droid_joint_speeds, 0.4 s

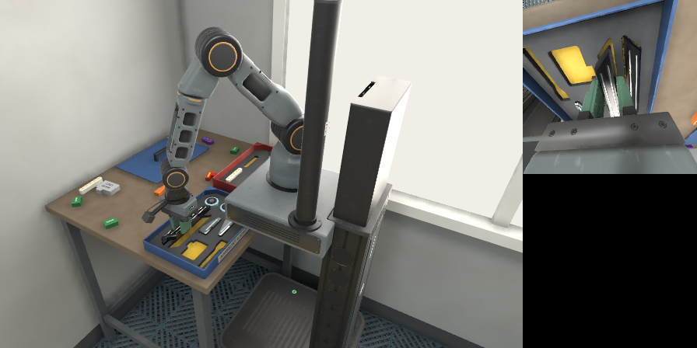R joints -49 36 126 0 18 140, 289 264 886, 0 0 -100, 100 0 0, 23. Torso joints 587. Base. Camera -313 856 1606, 41 -73 -55, -87 -50 1

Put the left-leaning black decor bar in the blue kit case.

[0.00, 0.18, -0.05, 0.00, -0.14, 0.00, 1.00, 0.000, 0.000, 0.000, 0.000]
